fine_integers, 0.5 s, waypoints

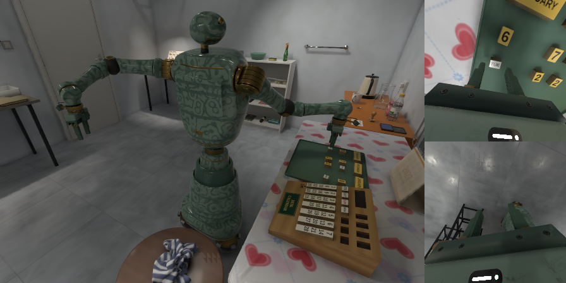R 531 -413 924, 0 0 -100, -81 -58 0, 55. L -308 591 805, 1 -1 -100, 98 18 0, 44. Base. Camera 899 615 1369, -72 -50 -48, -57 82 -1
53095,-41259,92426,-27925,14300,22,5550,-30763,59113,80463,20102,24007,-41,4390,0,0,0

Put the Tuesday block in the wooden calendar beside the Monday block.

53093,-41259,92426,-27926,14299,26,5550,-30763,59270,77647,20168,23967,-112,4390,-4,2,0
